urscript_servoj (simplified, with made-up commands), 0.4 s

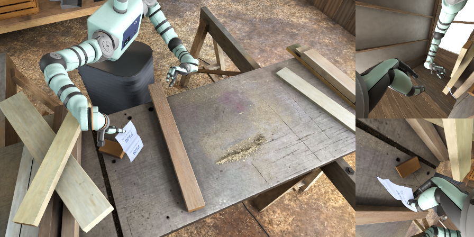R joints 51 121 -53 75 -71 113 -78, 421 -568 178, 60 50 -63, -76 9 -65, 0, tips 13 34 103, 14 44 104, 5 38 53. L joints 64 1 -32 77 138 -50 -80, 480 -236 163, -3 -96 -28, 21 27 -94, 13, tips 13 -21 105, 13 -58 105, 5 -36 62. Torso joints 112. Camera 828 -969 1002, -22 54 -81, 92 39 0
right: servoj([0.8913, 2.1190, -0.9170, 1.3052, -1.2337, 1.9789, -1.3639])
right: rq_move(255)
right: set_thumb([0.013, 0.034, 0.103])
right: set_index([0.014, 0.044, 0.104])
right: set_middle([0.005, 0.038, 0.053])
left: servoj([1.1217, 0.0122, -0.5562, 1.3421, 2.4086, -0.8767, -1.3878])
left: rq_move(213)
left: set_thumb([0.013, -0.021, 0.105])
left: set_index([0.013, -0.058, 0.105])
left: set_middle([0.005, -0.036, 0.062])
set_torso([0.112])

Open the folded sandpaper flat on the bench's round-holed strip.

right: servoj([0.9929, 2.1477, -1.0312, 1.3901, -1.0789, 1.7207, -0.9673])
right: set_thumb([0.013, 0.041, 0.101])
right: set_index([0.015, 0.038, 0.102])
left: rq_move(212)
left: set_thumb([0.012, -0.021, 0.105])
left: set_index([0.012, -0.057, 0.106])
